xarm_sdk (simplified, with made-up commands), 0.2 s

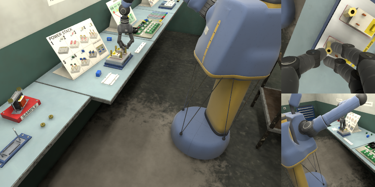R 701 -176 928, -1 0 -100, 100 0 -1, 0, tips 0 -14 177, 15 14 179, -15 1 174. Base. Camera 751 1184 1579, -10 -77 -63, -99 11 3
arm.set_servo_cartesian([701.5, -176.5, 927.6, -179.7, -0.2, 90.1])
arm.set_gripper_position(0)
arm.move_thumb(0.0, -13.7, 177.2)
arm.move_index(15.2, 14.0, 178.9)
arm.move_middle(-15.2, 0.8, 174.1)
base.move(0.0, 0.0, 0.0)

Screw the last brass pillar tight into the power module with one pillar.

arm.set_servo_cartesian([702.7, -177.1, 929.1, -179.6, 0.1, 93.6])
arm.set_gripper_position(18)
arm.move_thumb(0.0, -15.7, 176.6)
arm.move_index(15.2, 17.5, 178.9)
arm.move_middle(-15.2, 4.9, 174.1)
